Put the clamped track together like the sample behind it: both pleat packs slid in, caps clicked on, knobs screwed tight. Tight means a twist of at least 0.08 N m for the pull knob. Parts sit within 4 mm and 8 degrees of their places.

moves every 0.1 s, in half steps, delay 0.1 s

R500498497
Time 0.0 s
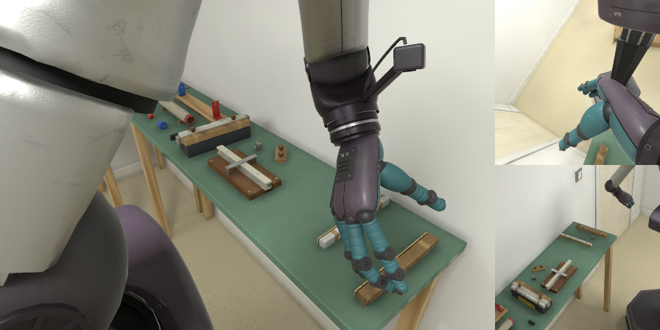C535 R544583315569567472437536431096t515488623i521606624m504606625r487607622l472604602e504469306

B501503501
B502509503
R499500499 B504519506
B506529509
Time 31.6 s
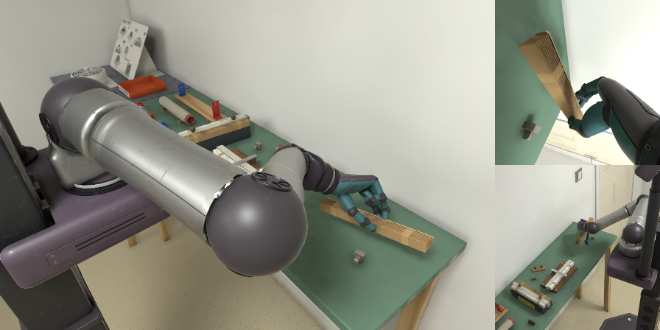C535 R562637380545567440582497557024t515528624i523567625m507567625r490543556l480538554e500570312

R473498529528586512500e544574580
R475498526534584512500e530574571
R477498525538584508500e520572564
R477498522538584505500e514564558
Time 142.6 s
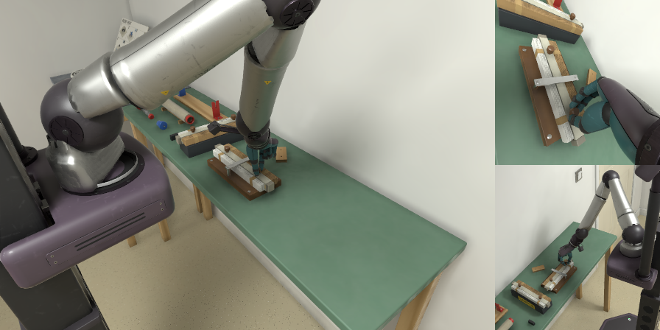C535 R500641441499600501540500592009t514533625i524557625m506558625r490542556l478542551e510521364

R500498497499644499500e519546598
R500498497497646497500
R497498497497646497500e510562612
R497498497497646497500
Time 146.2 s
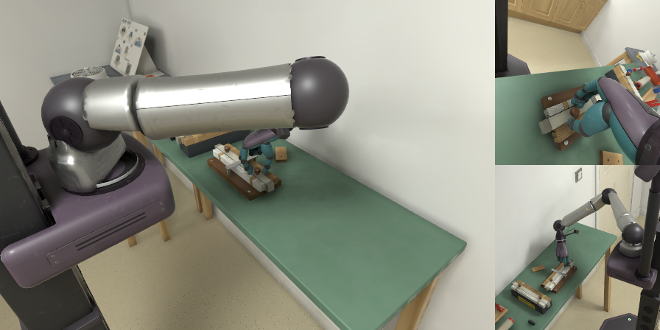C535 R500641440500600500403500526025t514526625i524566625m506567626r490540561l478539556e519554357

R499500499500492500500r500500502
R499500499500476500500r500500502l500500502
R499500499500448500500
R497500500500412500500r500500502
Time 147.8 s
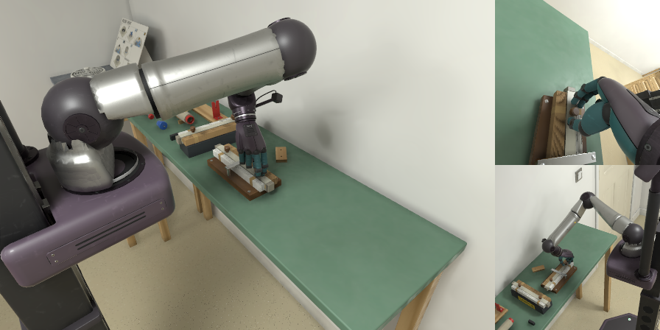C535 R500641441500600500542500409025t515527625i524567625m506567626r490540566l478539560e514545394

R497498497499358499500e495444474
R497498497500358500500
R497498497500358500500
R497498497500358500500e499438421
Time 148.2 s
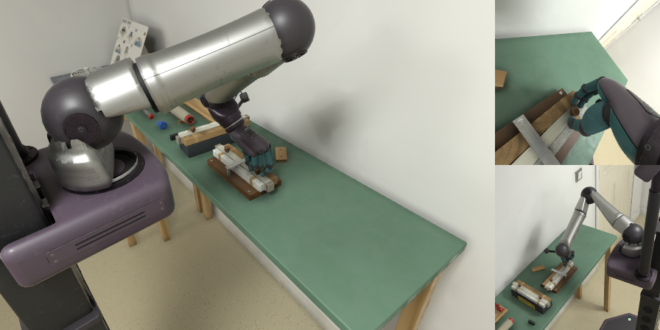C535 R501641441500600500594500465025t515527625i524567625m506567626r490540566l478539560e513535389

R497498497500358500500
R496498496500358500500
R496498496501358499500e488444392
R496498496503356500500
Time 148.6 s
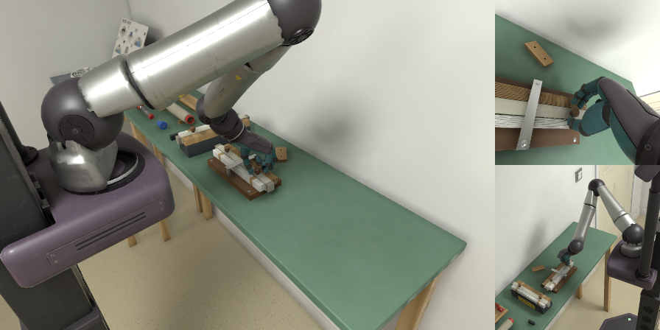C535 R501641441500600499591500541025t515527625i524567625m506567626r490540566l478539560e512526375

R497498494501356501500e482460401
R499498493501356501500
R500498494501358501500
R502498493501358501500
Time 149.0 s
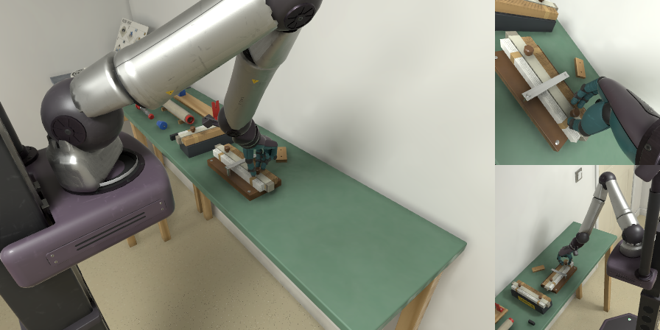C535 R500641441500600500534500594025t515527625i524567625m506567626r490540566l478539560e509520362

R502498493500358500500
R503500492500358500500e515530507
R503500494499358501500
R503498497500358503500
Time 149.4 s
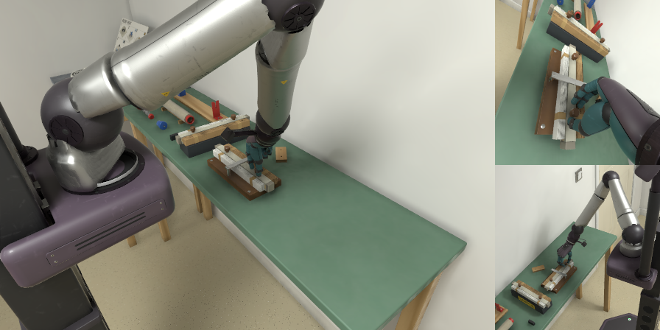C535 R500641441501600500458500591025t515527625i524567625m506567626r490540566l478539560e511523362

R503498497500358503500
R503498497499358501500
R501498499499358501500
R501498501497360500500
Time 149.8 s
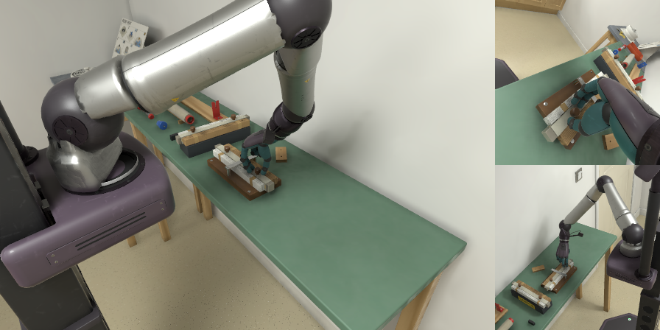C535 R500642440501600501406500534025t515527625i524567625m506567626r490540566l478539560e514530373

R501496501499382501500
R501496501499424501500
hold
hold
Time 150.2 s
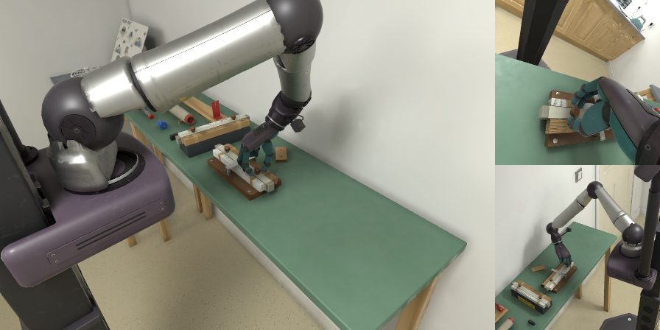C535 R500641440500600501403500475025t515527625i524567625m506567626r490540566l478539560e513534384

hold
hold
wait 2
Rt500506500i500495500m500495500
hold
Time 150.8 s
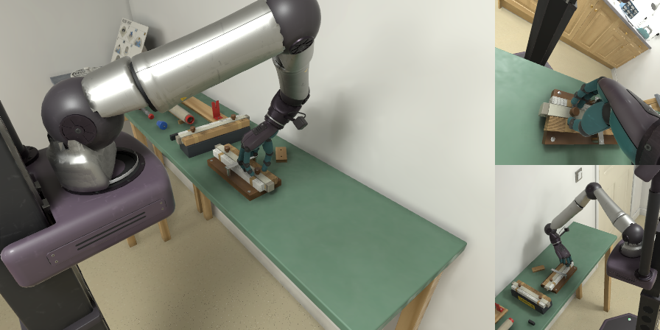C535 R500641440500600500404500472025t515527625i524566625m506567626r490540566l478539560e513534385

Rt500506500i500495500m500494500
Ri500494500m500494500
Rt500501500i500495500m500494500
Ri500494500m500497500
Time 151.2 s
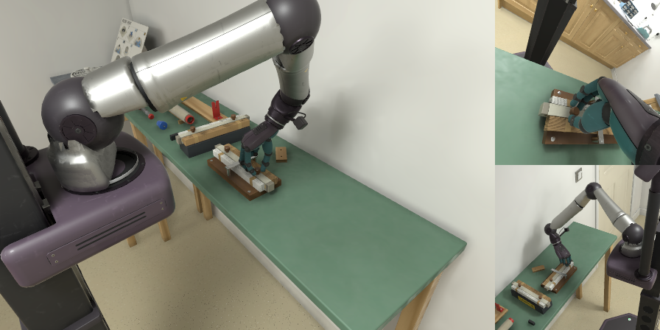C535 R500641441500600500404500472013t515532625i524559626m506560626r490540566l478539560e513534385

Rt501507498i499497499m500497498
Rt502518494i498494497m500493496r500501498l501500498
Rt503526490i497491495m499489494r500500497
Rt502520493i498492497m499491496r500500497l501500497
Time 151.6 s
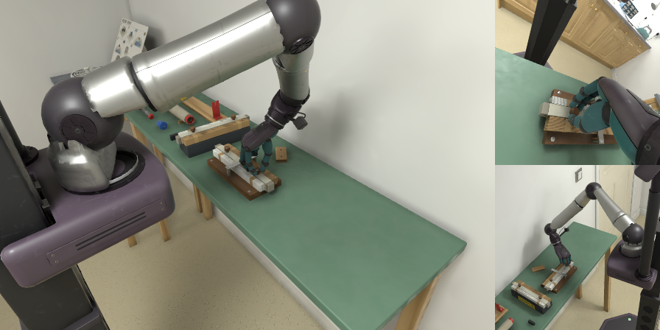C535 R500641441500600500404500472009t515534624i524558625m506559625r490540565l479539558e513534385

R497498500500524500500r500500497l501500497
R496498498500566500500i499491497r500500497
R497498500500604500500t501520493m500491496r500500497l500500498
R499498499500630500500t501519494r500500497l500500498
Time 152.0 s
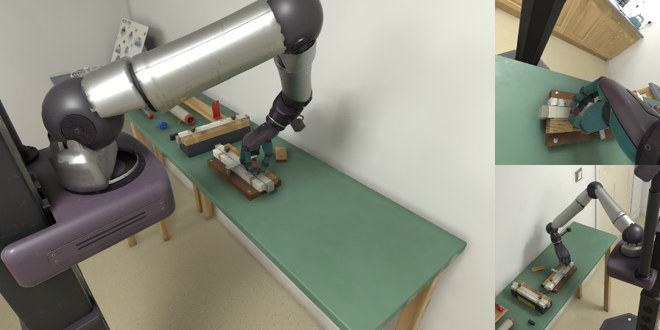C535 R500641441500600500400500499009t515534624i524557625m506558625r490540561l479539555e514532379

R499498499500638500500t501520493l500500498
R499498499500642500500t501519493m500492496r500501497l500501498
R499498499501644501500l500501498
R499498499501644501500t502520493m500491496
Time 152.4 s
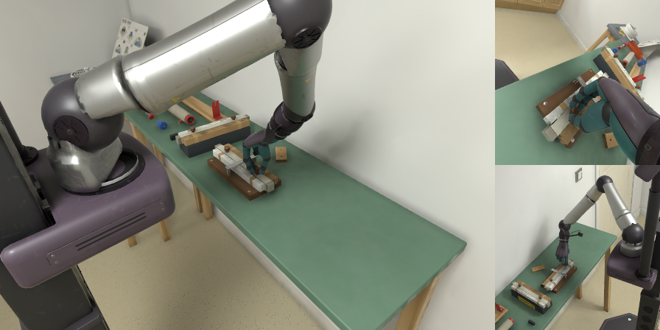C535 R500641441500600500427500568009t515533625i524557625m506558625r491541558l479540553e512526365

R499498499501644499500t502523491i498491496r499501499l500501499
R499498499501642499500t503526490i497490496m499489495l500501499
R499498499501642499500t503527489i497489496e489478500
R500498500501642499500r500501499l500501499e500496520
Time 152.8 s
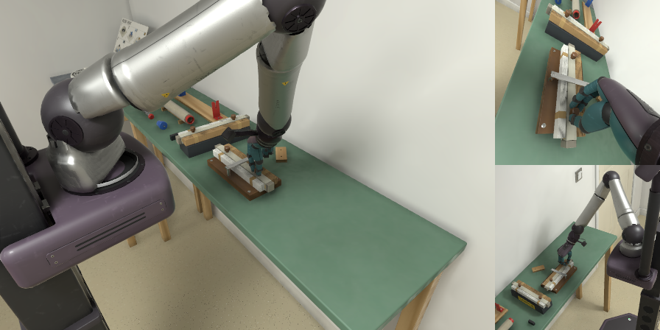C535 R500641441499600500497500600008t514534624i524557625m505558625r490541557l478541552e509520360

R501498499499644499500
R501498499499644499500e517528567
R500498497499642499500
R500498497497642497500e518552602
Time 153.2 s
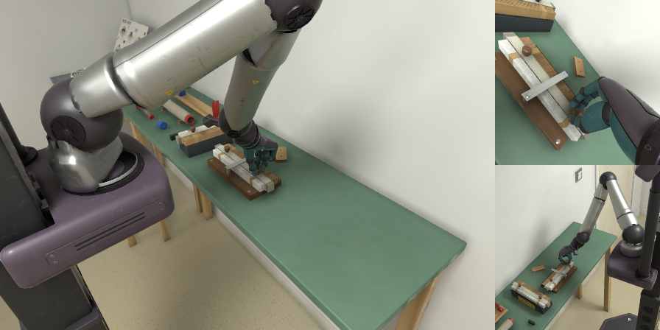C535 R500641441499600501570500572008t514534624i524557625m505558625r490542556l478542551e511523368

R500498497497642497500
R500498497497642497500e509562608
R500498497497642497500
R500498497497644500500
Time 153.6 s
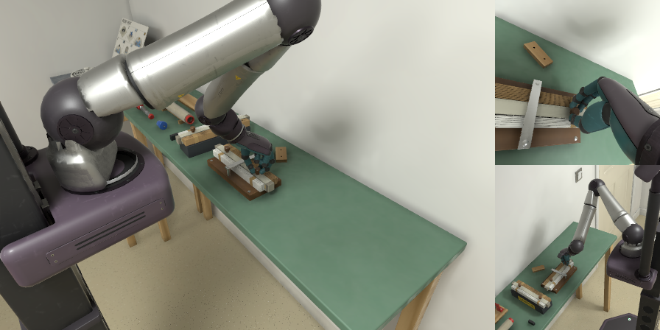C535 R500641441500600501600500502008t515534624i524557625m505558625r490542556l478542551e513532384

R499498496497644500500e503566569
R499498496497644500500
R499498496497642500500
R497498497499642501500e507562521
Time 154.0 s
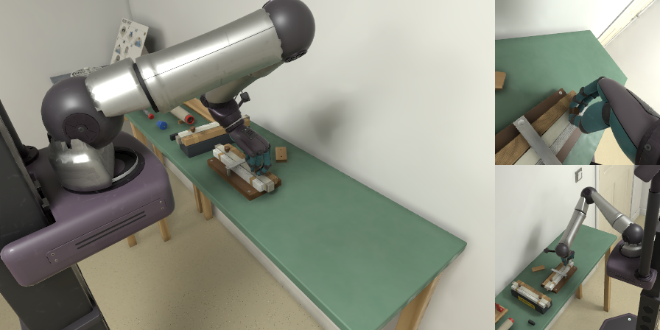C535 R500641441500600500572500430008t515533625i524557625m505557625r490542556l478542551e513541393

R497500497499644501500
R497500497499644501500
R497498497499640501500
R497498497500630500500e516542462
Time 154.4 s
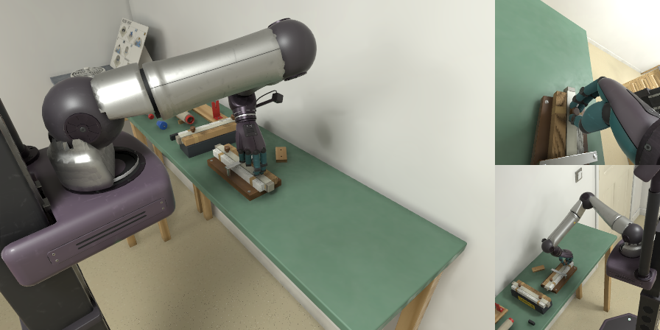C535 R500641441500600500502500400008t513534624i524556625m505557625r490542556l478542551e515549393

R497498497501618501500
R497498497501606501500
R496498498501594501500
R496498498501582501500t511527490i498493497r500501500
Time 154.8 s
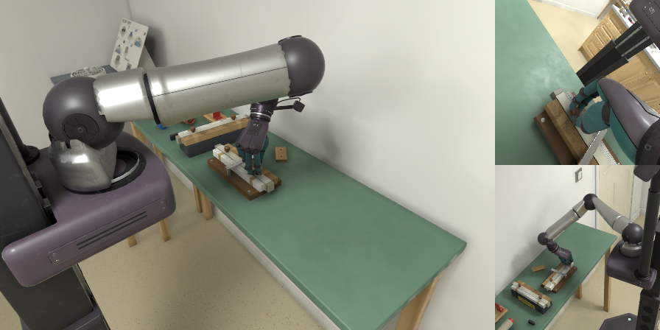C535 R501642440500600499444500417007t507534624i523553624m505559625r490542556l478542551e517554386

R494498500501568501500t513527490m500487494
R496498501501556501500
R496498501503540500500t515527490
R496498501503524500500t517527490
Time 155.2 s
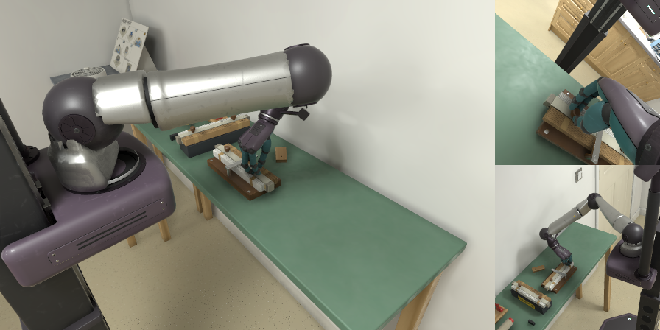C535 R501642440500600499420499440006t505535623i523552624m505559625r490543556l478542551e518555380

hold
Rt519527489
hold
Rt521527489
Rt515521493i499496498m500490495
Rt506507499i499499500m500496499
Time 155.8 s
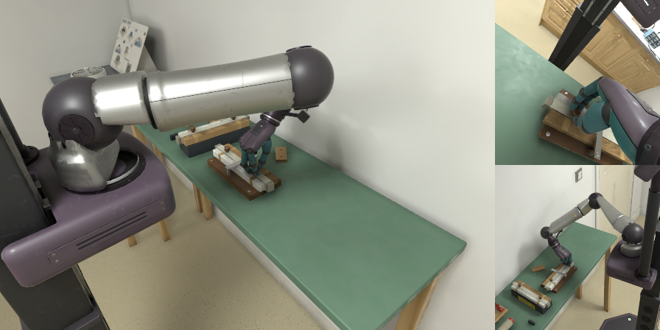C535 R501642440500600499418499443006t505534623i523552624m506559625r490543556l478542551e519555379

R496496504t500499500i500501500m500501500
R496494504t500497500i500504500m500503500
R497490506t501496500i500506500m500505500
R500474503501498499500t506485500i500519500m500516500r500499502l500498504
R499454499500492494500t508476500i501531500m500521500r500498506l500499503
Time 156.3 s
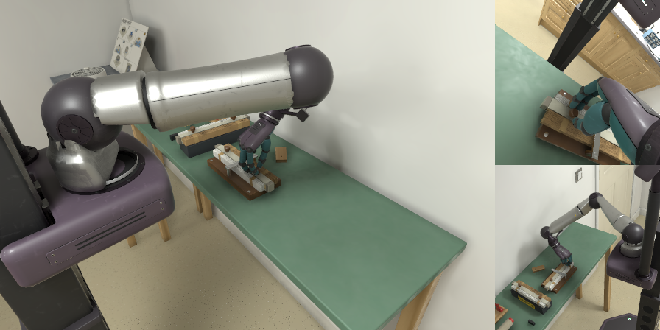C535 R500640440500600500418500443021t506527624i524561624m506566626r490543557l478541552e518554379

R493440496498472483500t508481500i500526500m500519499r500499504l501498506
R486438491495450472500t505490500i500513500l501500503e485432531
R482442490494432462500i499501501m501504500r500500502l500500503e479426542
R482448487494424456500l500500502
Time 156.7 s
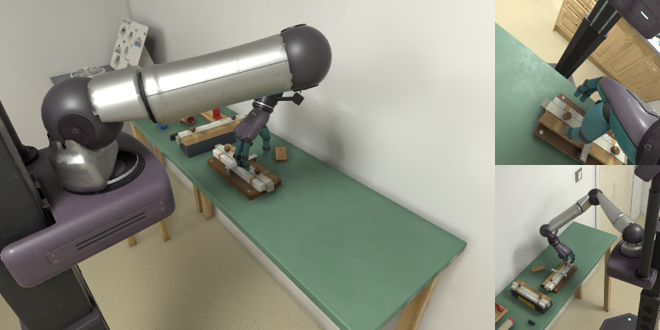C535 R499631439512599499432508427061t514509624i524585625m506584625r490541561l478540557e517545382

R480452485500420453500r500500502
R481454483502420453500r500500502
R481454480509420455500r500500502l500500501
R482456478514422456500r500500502e472426497
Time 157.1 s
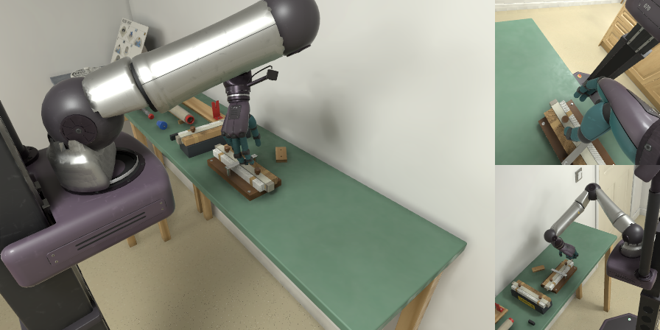C535 R497623438535593511473521406060t514509624i523584626m507585625r490541564l478540558e512532387

R485456478518424458500e475430483
R485460478519426462500r500499501l501499501e475436474
R488464481518436469500r500499501e478444471
R489472486515450475500
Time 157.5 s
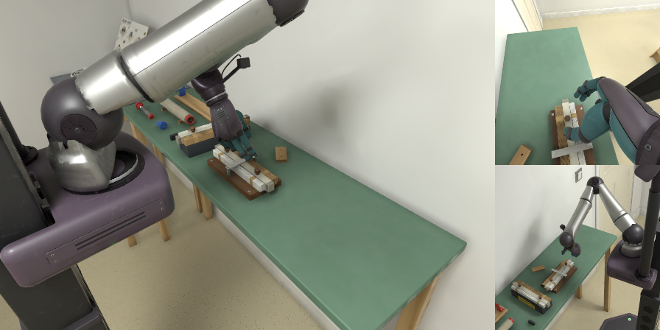C535 R495617436545582537518532407060t514509624i523584626m507585625r490540566l479539560e508521383

R493482490510468485500
hold
hold
hold
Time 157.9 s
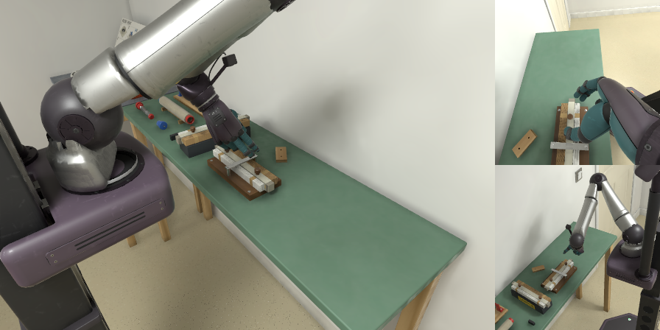C535 R495614435544577546533534412060t514509624i523584626m507585625r490540566l479539560e507517381

hold
hold
hold
hold
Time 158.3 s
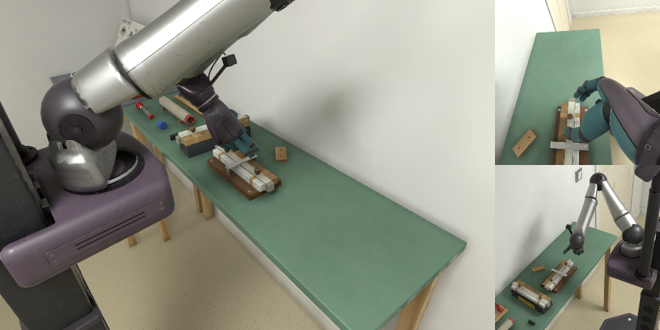C535 R495614435544577546533534412060t514509624i523584626m507585625r490540566l479539560e507517381

hold
hold
hold
hold
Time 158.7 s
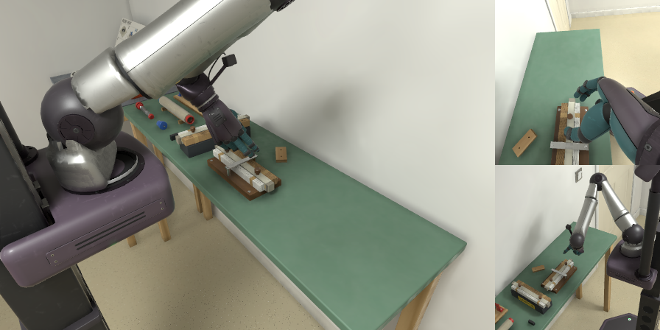C535 R495614435544577546533534412060t514509624i523584626m507585625r490540566l479539560e507517381

done
